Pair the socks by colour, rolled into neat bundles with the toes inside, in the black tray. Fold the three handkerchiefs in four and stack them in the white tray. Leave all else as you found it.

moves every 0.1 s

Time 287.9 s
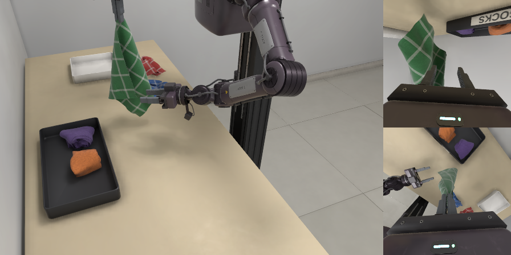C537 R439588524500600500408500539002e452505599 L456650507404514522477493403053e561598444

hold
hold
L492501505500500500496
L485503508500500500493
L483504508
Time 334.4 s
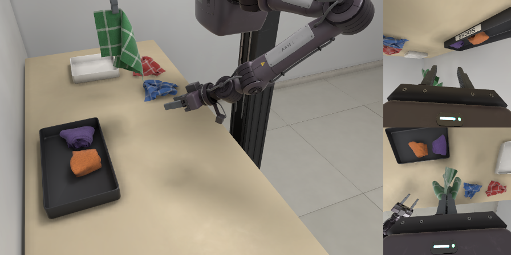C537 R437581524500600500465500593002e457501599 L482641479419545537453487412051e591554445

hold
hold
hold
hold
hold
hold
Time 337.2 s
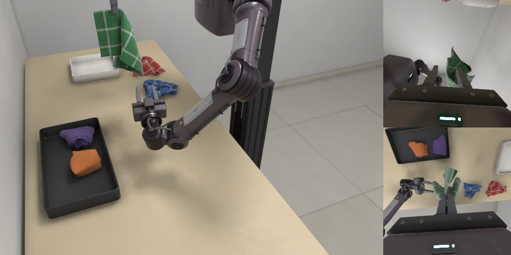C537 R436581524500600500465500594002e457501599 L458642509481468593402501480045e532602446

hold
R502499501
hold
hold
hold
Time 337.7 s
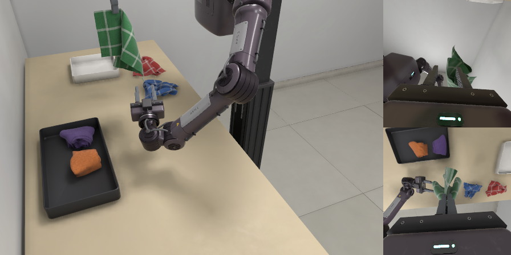C537 R437581524500600500464500593002e457501599 L457642509483467593402501482045e531604448

hold
hold
hold
hold
hold
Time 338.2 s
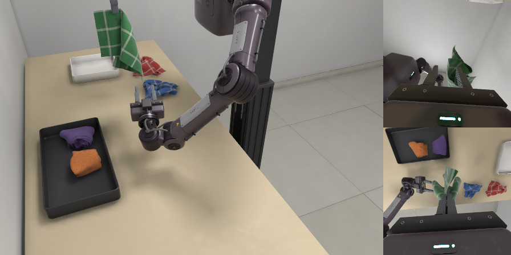C537 R437581524500600500465500594002e457501599 L457642509483467593402501482045e531604448

hold
hold
hold
hold
hold
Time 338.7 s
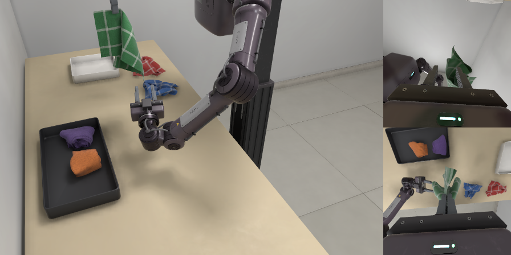C537 R437581524500600500465500593002e457501599 L457642509483467593402501482045e531604448

hold
hold
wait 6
L499496510500500500495
L498493518
L498492520500500501494
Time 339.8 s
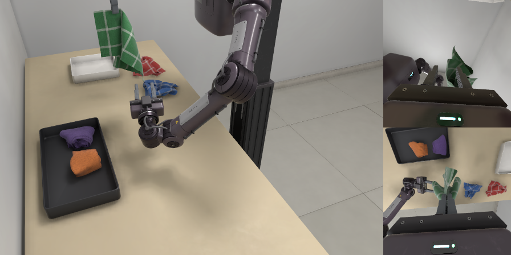C537 R437581524500600500465500593002e457501599 L457641513483467593402501482045e530603447

L498493518
L498494516
L498495514500500499494
L499496512
L499495511499500500494
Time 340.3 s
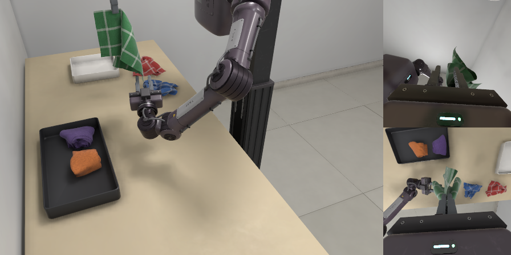C537 R437581524500600500465500593002e457501599 L455638520483466593402501482033e527601447

L500496509
L500497507500500501494
hold
L500499502500500500494
hold
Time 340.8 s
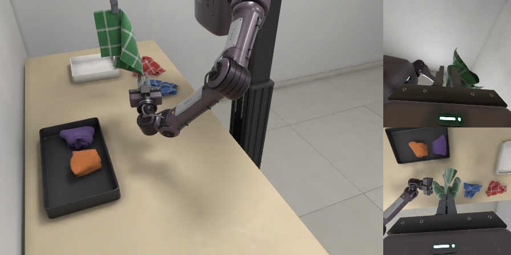C537 R437581524500600500465500593002e457501599 L455637523483467593402500482015e525600447

L501499501500500500495
hold
L501500502500500500497
hold
L501499501500500500497
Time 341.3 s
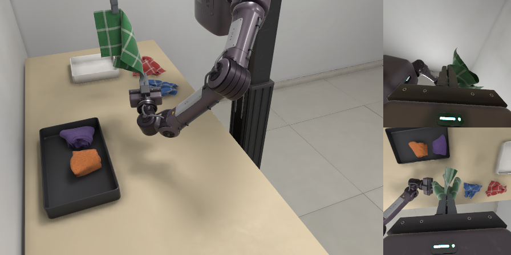C537 R437581524500600500465500593002e457501599 L455637523483466593402501482003e526600447

hold
hold
hold
hold
R499500507501501500500 L500494497493499498504
R498500513501503500500 L500489491486499496500
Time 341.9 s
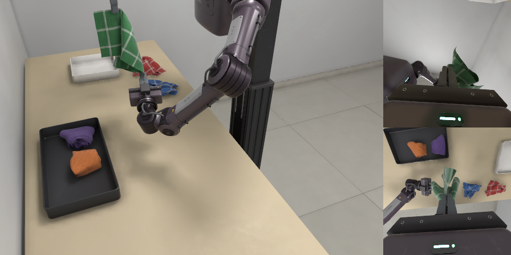C537 R436581526500600501466499594002e457501599 L455636522481473595402502481002e525597444

R498500515501504501500 L500487488484499496500e494449476
R498500515502503501500 L500487489484499496500e498451481
R498500514502503500500 L500486490484499496500e507455484
R499501513502503500500e504496502 L501486490484499496500e513460487
R499501512502504501500e506495501 L501485490484499495500e516465490
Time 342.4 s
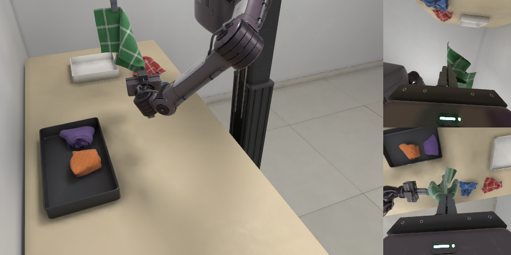C537 R435582532499600504471496596002e457500603 L454629515478501598402503478002e528570433

R499501511502504501500e505496501 L501484490485499495500e518469493
R499502511502503501500 L500484491485499496500e517475495
R499502511502503501500 L499484491484499496500e517480497
R499503510501504500500 L499483492484499495500e515483498
R500503509501504500500 L499482493484498495500e512484500
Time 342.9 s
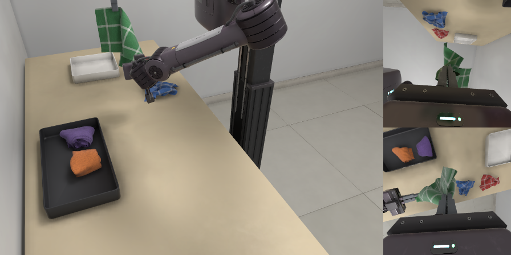C537 R434583537498600508478492597002e459499605 L454621509477531592403505474002e539557431

R500504508503504501500 L499480493484498495500
R501507508504504501500 L500479493484499495500
R502510507505504501500 L500477492483499495500
R501513507505504501500 L499475492483499495500
R501515507504504500500 L499473493483499495500
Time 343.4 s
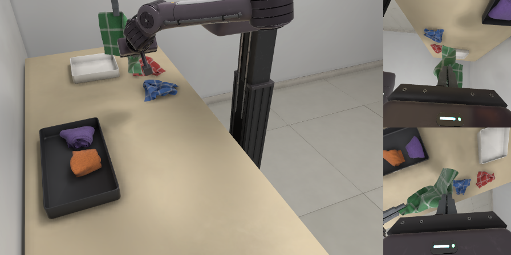C537 R434589541498599516486484598002e458500601 L453607504479563575405504470002e542547431

R501516507504505500500 L498473493483499495500
R501516507504505501500 L498474495484499495500
R501515507504505501500 L499476495484498496500
R502514506505504501500e500504486 L500480495483498496500
R503512505504504501511e502502485 L500483496484499495500e481468514
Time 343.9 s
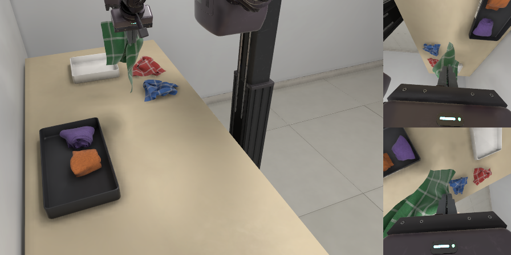C537 R434597543498597525495475597002e456503596 L452595500483584551406502465002e537533435

R502510504503504500500e500503488 L499486498486499495500
R502510504502504500525 L499488500488499497500
R501510504502504500500 L498490501490499497500
R502508504502504500538 L498491501490499497500
R502505504502504500500 L499493501490499497500
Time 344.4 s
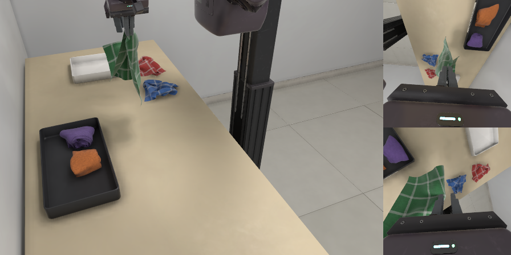C537 R435603545501596529503471596024e455505593 L451589499489594531407501463002e529520443

R502503505502504500525 L500495501490499498500
R503499507502504500500 L501498501494499499500
R503496509502505500500e505496497 L501499502
R503494511502506500503
R504494511502506499500 L501499501500500500500
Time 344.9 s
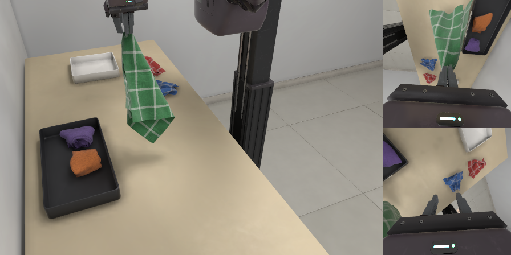C537 R435602548503594533511467594045e456504592 L451588499490597524407500462002e525516447

R504497509497509499500
R504501506493511498500
R502501505494508499500
hold
hold
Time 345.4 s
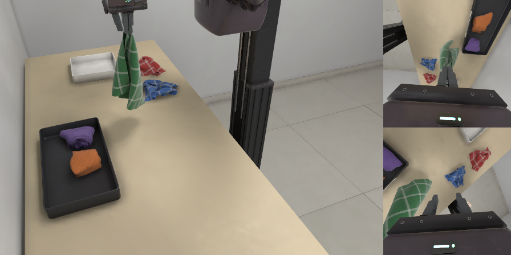C537 R436601551509596525523473594045e452505601 L450588499490597524407500462002e525516447

hold
hold
hold
hold
R501500502
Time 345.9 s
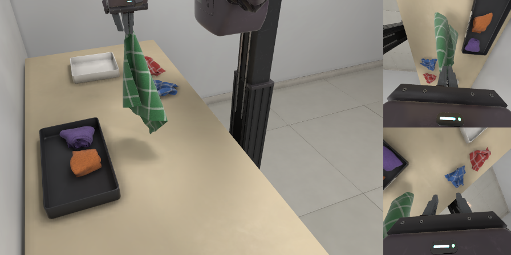C537 R437601550509596525523473594045e452505601 L451588499490597524407500462002e525516447

hold
hold
R502502502495505499500
R504505503491511498500
R504507505489514498500
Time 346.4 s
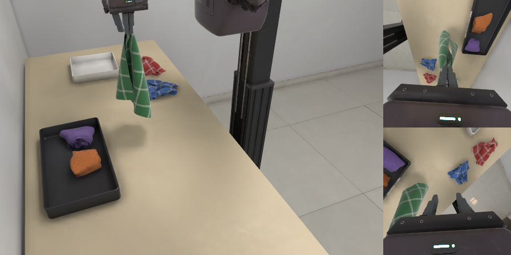C537 R438603551513598516533481593045e449507608 L451588499490596524407500462002e525516447

R503508505489514498500
R504509504489514498500
R505510502489513498500
R504511502490513498500
R504511501490514498500
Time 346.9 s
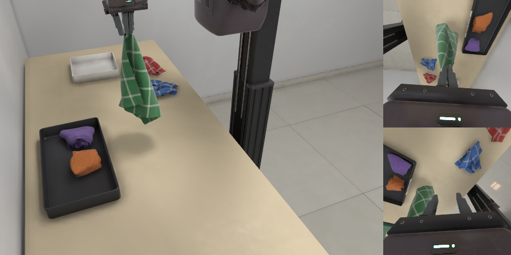C537 R439609552518598492556497583045e444517628 L451588499490597524407500462002e525516447

R504511501489514498500
R503512502489513498500e501520530
R503512502489513498500e503519528
R504512501489513498500
R504512500490514498500
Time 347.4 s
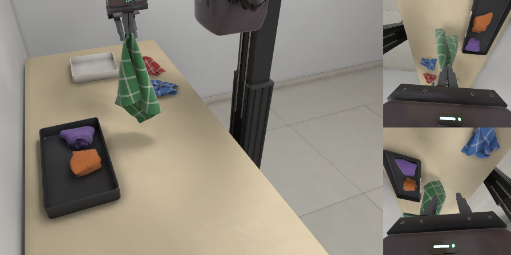C537 R440615553517594469573509567045e445529645 L451588499490597524407500462002e525516447

R504512500490514498500
R504511500489513498500
R504510500489513498500
R505510499490514498500e511528524
R505511498490514498500e511529520
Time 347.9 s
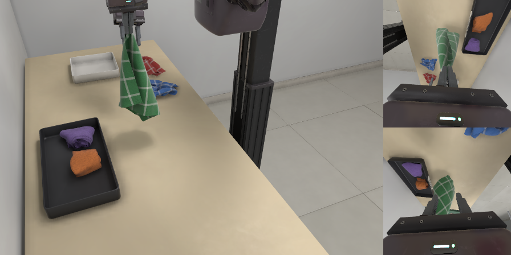C537 R442622552508584446590517540045e451543660 L451588499490597524407500462002e525516447

R505511498489513499500e515526521
R505511497489513499500e515524517
R506510497489513498500
R506510496490513498500
R507511495490513498500
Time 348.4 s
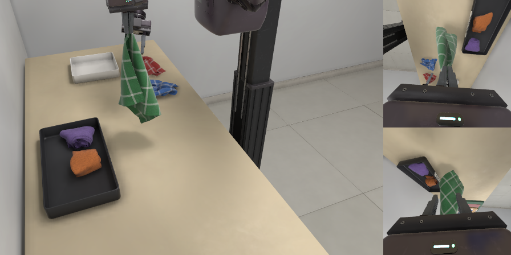C537 R444629550495571430597519512045e459555670 L451588499490597524407500462002e525516447

R507511495489514498500
R507512495489514498500e509516506 Le498500501
R508512494489513498500e504516501
R508512493489513499500e499516498
R508511493489514499500e495519494
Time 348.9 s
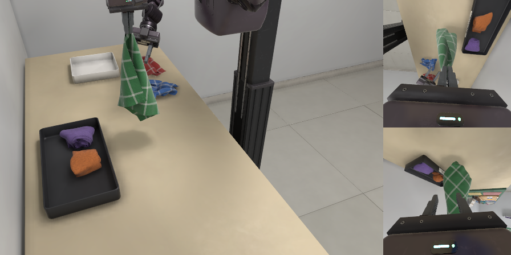C537 R448636547477556420597515483045e463564672 L451588499490597524407500462002e525516447

R508512493489514498500e489521489
R508513493489513498500e488527486
R508512492489514498500
R509512492489514498500
R509513493490514499500
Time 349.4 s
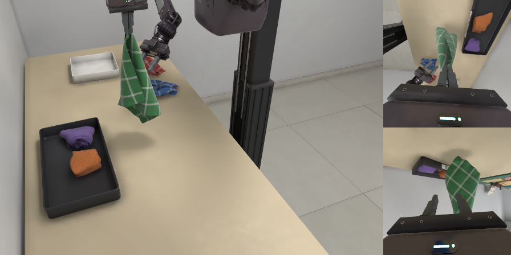C537 R452643543458541419590505456045e456580663 L450588499490597524407500462002e525516447

R509512493490513499500
R506507496494508499500
R502501499498503500500
hold
hold
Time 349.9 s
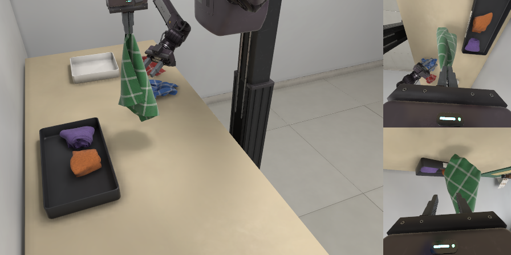C537 R454646541451535420585500447045e456591656 L451588499490597524407500462002e525516447

hold
hold
R501499499 L502500499
R502499499
R502500499
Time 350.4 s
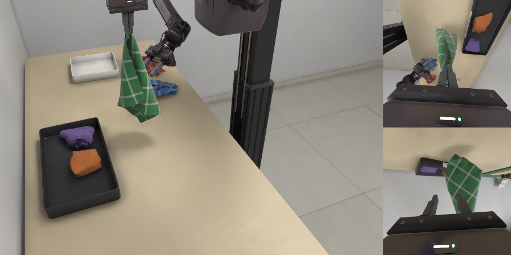C537 R454646541451535420585500448045e456591656 L451588499490597524407500462002e525516447

L502499500
hold
hold
hold
hold
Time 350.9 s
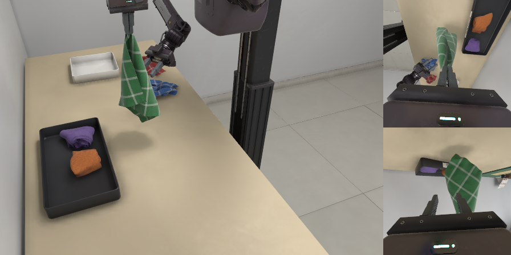C537 R454646541451535420585500448045e456592656 L451588499490597524407500462002e526516446

hold
R501499500
hold
hold
hold
hold
